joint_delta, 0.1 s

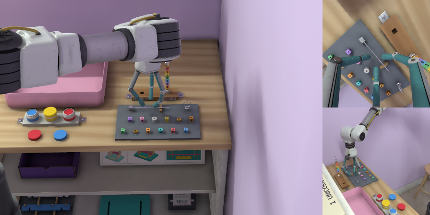R joints 78 22 -113 81 81 -61 94, 603 -87 48, 0 0 -100, 87 -50 0, 33, tips 0 -23 200, 20 12 199, -20 11 200. Torso joints 499. Base. Camera -436 -1002 1231, 58 48 -66, 63 -78 -2

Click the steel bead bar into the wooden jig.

R482492499473493510507501t500500500i500500500m500500500 B500500500
